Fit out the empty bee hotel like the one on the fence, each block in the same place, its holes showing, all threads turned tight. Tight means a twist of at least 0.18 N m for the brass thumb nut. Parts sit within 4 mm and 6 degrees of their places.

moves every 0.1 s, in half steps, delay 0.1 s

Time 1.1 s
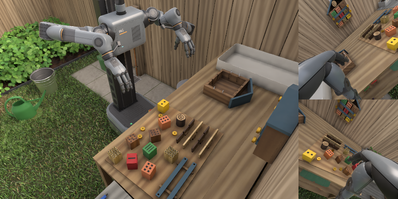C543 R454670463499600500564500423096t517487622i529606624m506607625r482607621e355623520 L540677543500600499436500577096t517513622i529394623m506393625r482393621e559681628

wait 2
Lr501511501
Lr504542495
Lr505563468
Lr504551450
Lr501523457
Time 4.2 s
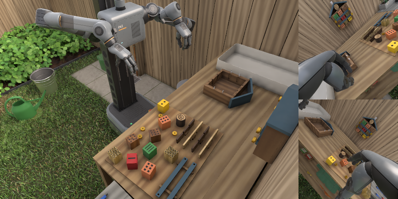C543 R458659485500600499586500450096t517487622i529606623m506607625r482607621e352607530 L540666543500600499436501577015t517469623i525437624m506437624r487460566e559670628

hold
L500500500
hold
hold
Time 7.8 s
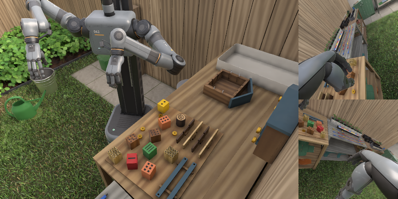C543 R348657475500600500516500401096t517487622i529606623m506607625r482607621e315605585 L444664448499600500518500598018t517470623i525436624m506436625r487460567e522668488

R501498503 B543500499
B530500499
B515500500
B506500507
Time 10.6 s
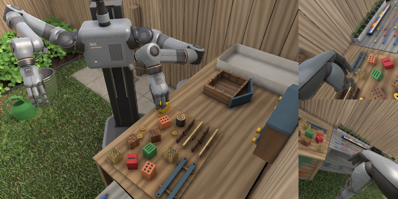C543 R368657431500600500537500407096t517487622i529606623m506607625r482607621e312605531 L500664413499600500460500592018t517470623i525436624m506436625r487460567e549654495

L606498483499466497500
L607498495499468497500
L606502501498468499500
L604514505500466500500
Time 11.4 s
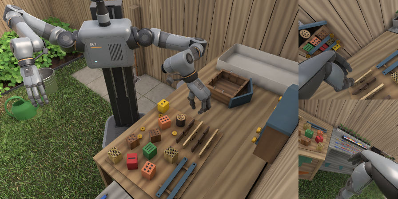C543 R368657431500600500537500407096t517487622i529606623m506607625r482607621e312604531 L545676412499600500423499563018t517470623i525436624m506436625r487460567e555653511

L533602502
L521606502
L515606501
L509600500498500499500
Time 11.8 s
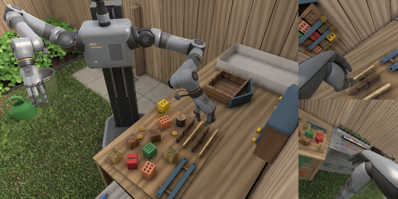C543 R368657431500600500537500407096t517487622i529606623m506607625r482607621e312604531 L551698413500600501422499562018t517470623i525436624m506436625r487460567e554660516

L504594500
L502576501
L502552501
L500528500
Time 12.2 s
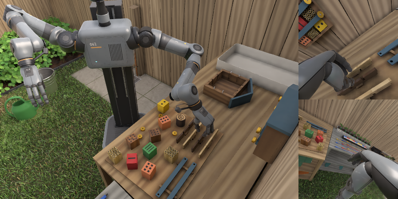C543 R368657431500600500537500407096t517487622i529606623m506607625r482607621e312604531 L552715413500600500422500562018t517470623i525436624m506436625r487460567e552667518

hold
hold
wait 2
L503510504
L505520507
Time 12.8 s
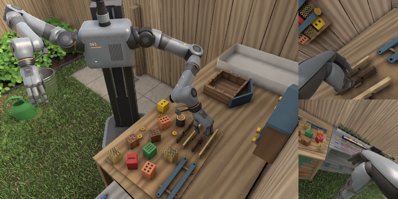C543 R368657431500600500537500407096t517487622i529606623m506607625r482607621e312604531 L552716413500600500422500562018t517470623i525436624m506436625r487460567e552667518

L507526508
L506526505500502500500
L503528504
L501528503
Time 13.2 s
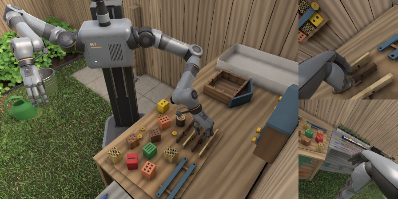C543 R368657431500600500537500407096t517487622i529606623m506607625r482607621e312604531 L553722414500600500422500563018t517470623i525436624m506436625r487460567e552669519

L499526502
L500522500
L500514500
hold
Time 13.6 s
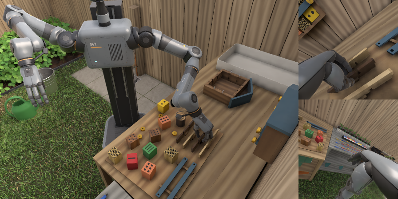C543 R368657431500600500537500407096t517487622i529606623m506607625r482607621e312604531 L553726414500600500422500563018t517470623i525436624m506436625r487460567e551671520

hold
hold
Lt500495500i500504500m500505500
hold
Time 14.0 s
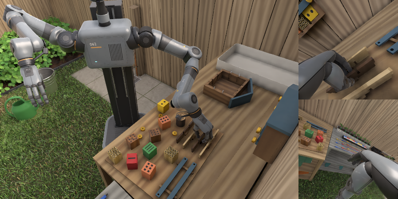C543 R368657431500600500537500407096t517487622i529606623m506607625r482607621e312604531 L553727414500600500422500563018t517470623i525436624m506436625r487460567e551671520

Li500504500m500505500
Lt500496500i500505500m500505500
Lt500496500m500505500
Lt500501500i500505500m500506500
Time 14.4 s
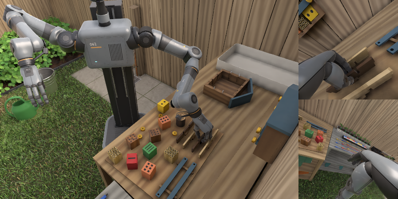C543 R368657431500600500537500407096t517487622i529606623m506607625r482607621e312604531 L553727414500600500422500563006t517465624i524442625m506443625r487460567e551671520

Li500505500m500500499
Li499505500
Lt502483495i500505498m500507497r500500499
Lt504469488i499511494m500515493r500500497
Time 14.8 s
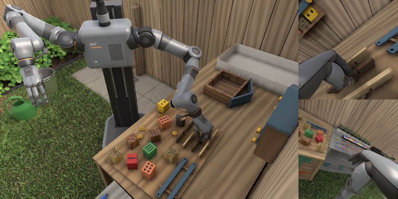C543 R368657431500600500537500407096t517487622i529606623m506607625r482607621e312604531 L553727414500600500422500563006t517467624i524446625m506444624r487460567e551671520

Lt506461481i499517491m500519490
Lr500500497
Lt505464481i498519491m500519489r500500497
Lr500500497
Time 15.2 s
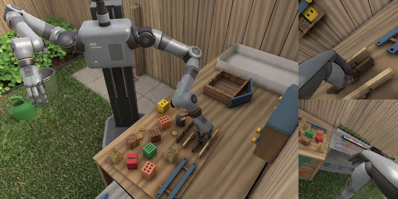C543 R368657431500600500537500407096t517487622i529606623m506607625r482607621e312604531 L553727414500600500422500563002t517463623i524445625m506446625r487460564e551671520

Lr500500497
hold
Lr500499497
L500490500
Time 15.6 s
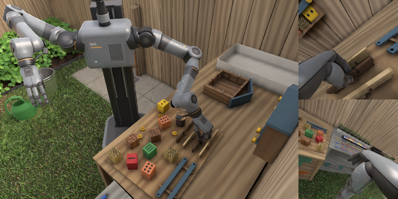C543 R368657431500600500537500407096t517487622i529606623m506607625r482607621e312604531 L553727414500600500422500563001t516463623i524445625m506445625r487459559e551671520

L500474500
L500452500r500499498
L499432502
L503418508500504500500e517456511
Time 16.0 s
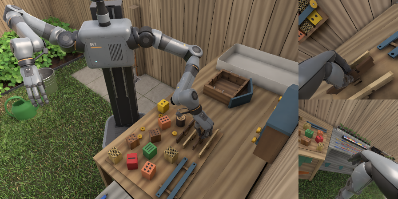C543 R368657431500600500537500407096t517487622i529606623m506607625r482607621e312604531 L553718414500600500422500563001t517463623i524445625m506445625r487458557e552668520

L509412518500512500500
L520422535501522503500
L530444554501532503500
L534468568499536502500e504472595
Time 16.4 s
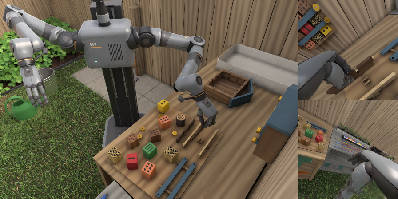C543 R368657431500600500537500407096t517487622i529606623m506607625r482607621e312604531 L557702422499600500433500574001t517463623i524445625m506445625r487458556e556655531

L538486574499538502500e492506597
L541496576499536502500
L544498575500536500500
R500500500 L545500578500538500500
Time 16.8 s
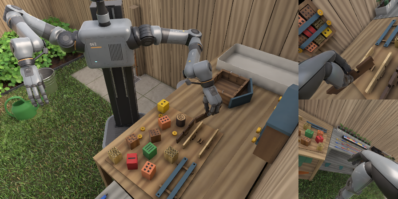C543 R368657431500600500537500407096t517487622i529606623m506607625r482607621e312605531 L566700438499600499456500590001t517463623i524445625m506445625r487458556e553658551

L545500578500538500500
L543500577500536500500
L543500577502536501500
L543500577502538501500
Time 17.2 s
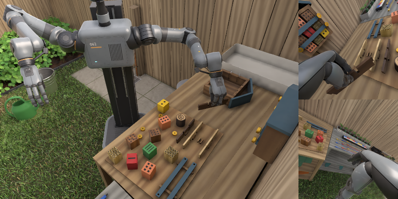C543 R368657432500600500537500407096t517487622i529606623m506607625r482607621e312604531 L574700453499600499478501598001t517463623i524445625m506445625r487458556e548661562

L544500575500538500500t505465482m500520488r500499500
L544500575500538500500
L543498577502538501500
L543498577502538501500
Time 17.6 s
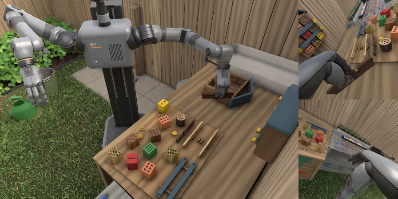C543 R368657432500600500537500407096t517487622i529606623m506607625r482607621e312604531 L585699473498600500509500600001t517463623i524445625m506446625r486457556e543664570

L545500578502538501500e502494501
L546500576502538501500e503492499
L546500576502538501500e508488493
L544500575502536501500
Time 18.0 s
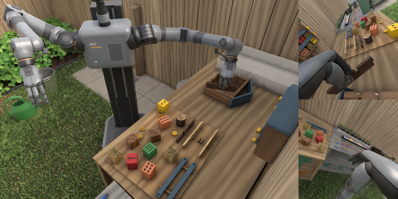C543 R368657432500600500537500407096t517487622i529606623m506607625r482607621e312604531 L593700488498600500533500594001t517463623i524445625m506446625r486457556e543663571

L545500578502536501500
L542506574502536501500
L540516566502534501500
L530526550503528499500
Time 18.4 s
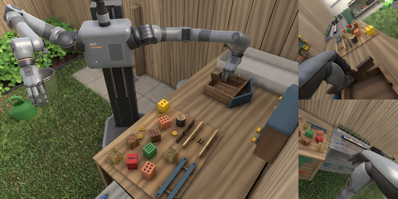C543 R368657432500600500537500407096t517487622i529606623m506607625r482607621e312604531 L602701506497600501559501581001t517463623i524445625m506446625r486457556e546661566

L518534530503522499500
L509528514503514499500
hold
L500502500
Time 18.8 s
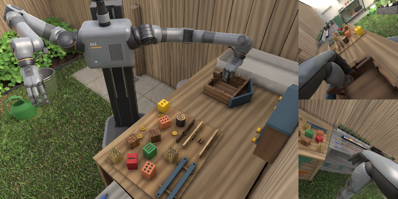C543 R368657431500600500537500407096t517487622i529606623m506607625r482607621e312604531 L605707510497600502568500573001t517463623i524445625m506446625r486457556e548661563

hold
hold
L500502500498500499500
L499506502497502501500
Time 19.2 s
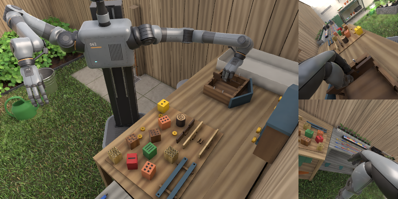C543 R368657431500600500537500407096t517487622i529606623m506607625r482607621e312604531 L605707510498600502568500574001t517463623i524445625m506446625r486457556e548661564

L501508503497502501500
L501508503497502501500
L499508502497502501500
L499508502496502500500t505466483m500521487
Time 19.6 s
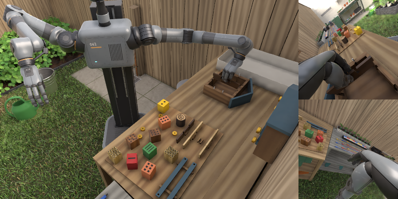C543 R368657431500600500537500407096t517487622i529606623m506607625r482607621e312604531 L605709510497600500569502572001t517463623i524445625m506446625r486457556e548662563

L499508502496502500500
L499508502497502501500
L499510502497502501500
L500510500
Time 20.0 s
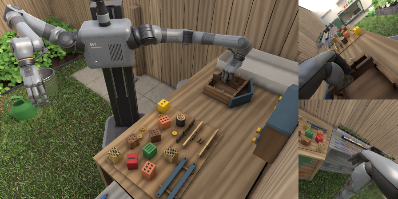C543 R368657432500600500537500407096t517487622i529606623m506607625r482607621e312604531 L605711511497600497570504571001t517463623i524445625m506446624r486457556e547663563

L501508498
L504506497
L505506496
L501506498
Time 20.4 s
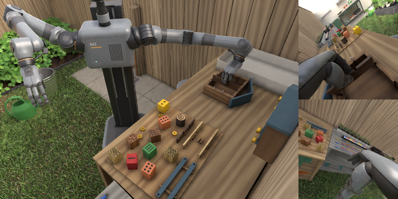C543 R368657432500600500537500407096t517487622i529606623m506607625r482607621e312604531 L605712510497600497570504571001t517463623i524445625m506446624r486457556e548664562

L498508499
L496510503496500498500e495500509
L498510504496500495500
L500508504497500496500
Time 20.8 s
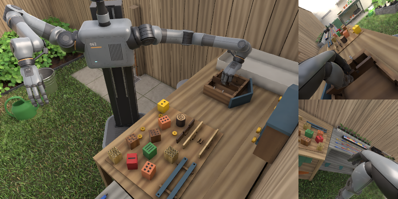C543 R368657431500600500537500407096t517487622i529606623m506607625r482607621e312604531 L605714510498600495570504571001t517463623i524445625m506446624r486457556e547664563

L501506503
L500506500
L500508500
L500508500
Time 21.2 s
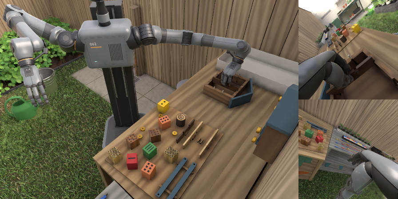C543 R368657431500600500537500407096t517487622i529606623m506607625r482607621e312604531 L605716511499600495570504571001t517463623i524445625m506446624r486457556e547665563

L500506500
L499506502
hold
L500502500
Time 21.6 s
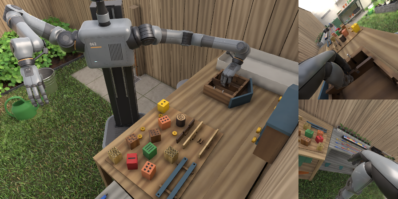C543 R368657431500600500537500407096t517487622i529606623m506607625r482607621e312604531 L605717511499600495570504571001t517463623i524445625m506446624r486457556e546665563

L499502497
hold
L497500496
hold
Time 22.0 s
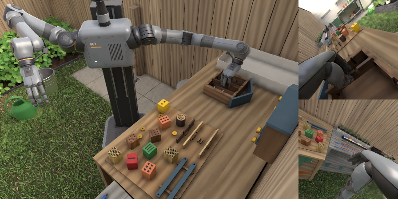C543 R368657432500600500537500407096t517487622i529606623m506607625r482607621e312604531 L605717510499600495570504571001t517463623i524445625m506446624r486457556e546665563

hold
L497500496
L498502499
L500504500
L500508500
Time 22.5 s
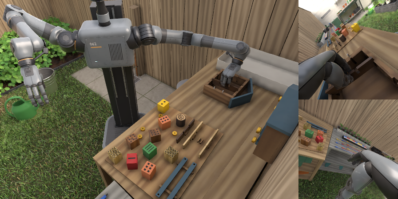C543 R368657432500600500537500407096t517487622i529606623m506607625r482607621e312604531 L605718511499600495570504571001t516463623i524445625m506446624r486457556e546665563

L500510500500500500500
L500510500
L500512500
L500512500
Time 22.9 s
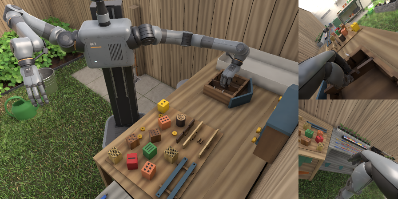C543 R368657432500600500537500407096t517487622i529606623m506607625r482607621e312604531 L605720511499600495571504571001t516463623i524445625m506446624r486457556e546666563

L500512500
L501510498
L504508497
L504506497
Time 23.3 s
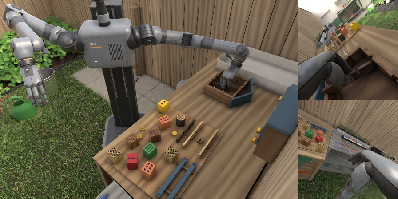C543 R368657432500600500537500407096t517487622i529606623m506607625r482607621e312604531 L605722511499600495571504571001t516463623i524445624m506446624r486457556e546667562

L501504498
L500504500
L499504502
L499506502
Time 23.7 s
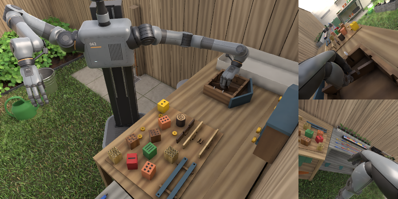C543 R368657432500600500537500407096t517487622i529606623m506607625r482607621e312604531 L605722511499600495571504571001t516464623i524445624m506446624r486457556e546667563

L500508500
L501504498
L501504498
L501508498
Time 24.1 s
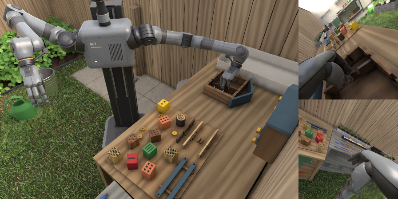C543 R368657432500600500537500407096t517487622i529606623m506607625r482607621e312604531 L605723511499600495571504571001t516464623i524445624m506446624r486457556e546668562

L501510498
L501512498
L501514498
L503516499
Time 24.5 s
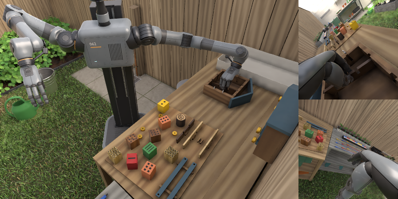C543 R367657432500600500537500407096t517487622i529606623m506607625r482607621e312604531 L605724511499600495571504571001t516464623i524445624m506446624r486457556e546668562

L503520499
L503504499
L503502499t506464481i499518491m500518490
hold
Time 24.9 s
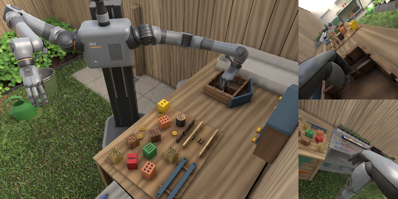C543 R367658432500600500537500407096t517487622i529606623m506607625r482607621e312604531 L605724511499600495571504571001t516464623i524445624m506446624r486457556e546668562

hold
hold
hold
L501496498
L501490498
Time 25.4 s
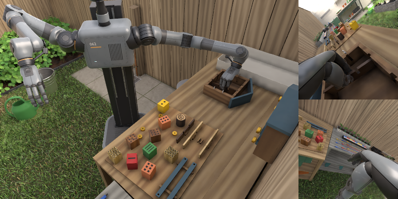C543 R368657432500600500537500407096t517487622i529606623m506607625r482607621e312604531 L605724511499600495571504571001t517463623i524445624m506446624r486457556e546668562

L501484498
L501482498
L501486498
hold
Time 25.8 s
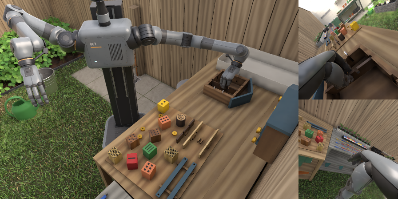C543 R368657432500600500537500407096t517487622i529606623m506607625r482607621e312604531 L605721511499600495570504571001t517463623i524445624m506446625r486457556e546667562

hold
hold
L501500498500500500500
L502502496501500503500
L502504496503500504500
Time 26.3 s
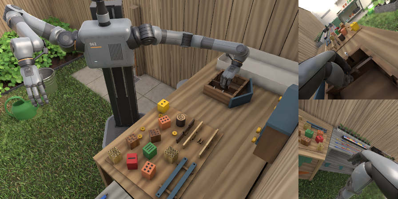C543 R368657432500600500537500407096t517487622i529606623m506607625r482607621e312604531 L605721511498600496570504571001t517463623i524445624m506446625r486457556e547667562

L503504495504500505500
L502506496t505464481m500519488
L501506498502500501500
L501506498
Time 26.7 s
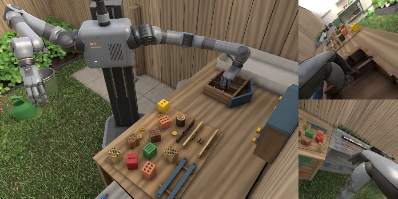C543 R368657432500600500537500407096t517487622i529606623m506607625r482607621e312604531 L605722511495600498570505571001t517463623i524445624m506446624r486457556e547667560

L502504496
hold
L505502494
hold
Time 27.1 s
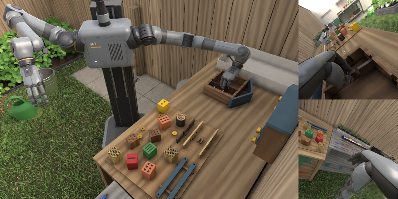C543 R368657432500600500537500407096t517487622i529606623m506607625r482607621e312604531 L605723511495600498570505571001t517463623i524445624m506446624r486457556e548667559

L503504495
L502508496
L500510500
L500510500
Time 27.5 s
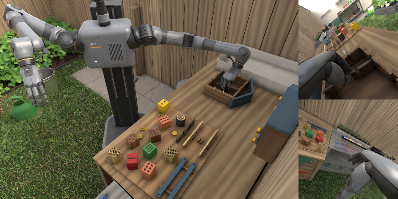C543 R368657432500600500537500407096t517487622i529606623m506607625r482607621e312604531 L605724510496600498570505571001t517463623i524445624m506446624r486457556e548667559

L498510499
L500512500
L499516502
L499520502
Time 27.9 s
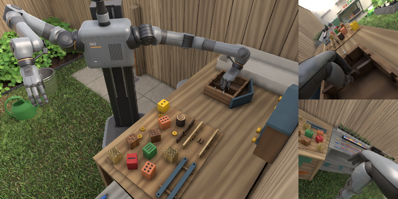C543 R367657432500600500537500407096t517487622i529606623m506607625r482607621e312604531 L605724510496600498571505571001t516463623i524445624m506446624r486457556e548667558

L503502499
L502502501m500518490
hold
hold
